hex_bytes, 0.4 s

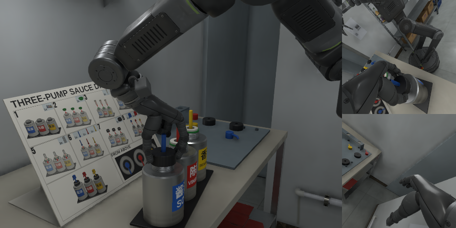R 623 50 1443, 0 100 0, -83 0 56, 96, tips 15 -12 123, 21 106 124, 4 106 125, -13 107 122, -28 104 102. L -11 265 628, 0 100 2, -88 1 -48, 48, tips 15 -10 124, 24 -73 125, 5 -74 125, -10 -43 56, -22 -42 51. Base. Camera 421, 0 27 96, 100 0 0

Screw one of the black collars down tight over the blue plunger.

7FC8048038008008000008008008008008008008008008008008008008008008008148007FF80D803AFDA65800800800800800800800800800800800800800800800800800800
